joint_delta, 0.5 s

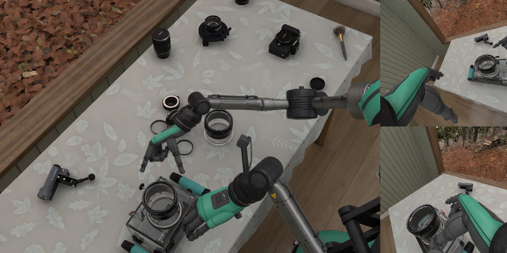R joints 47 34 -15 73 64 -59 33, 681 -258 233, 17 73 -67, 96 -27 -5, 72, tips 15 -12 123, 15 106 124, 6 44 74, -10 40 66, -21 39 60. L joints 95 15 -58 81 50 -101 52, 584 16 422, 0 0 -100, -100 0 0, 96, tips 15 12 123, 21 -106 124, 4 -106 125, -13 -107 122, -28 -104 102. Torso joints 259. Camera 674 493 1446, -7 -59 -81, -98 18 -5

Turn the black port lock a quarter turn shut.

R544525514564495444556501t500500500i500500500m500500500r500500500l500500500 L501488547532464456494500 T455
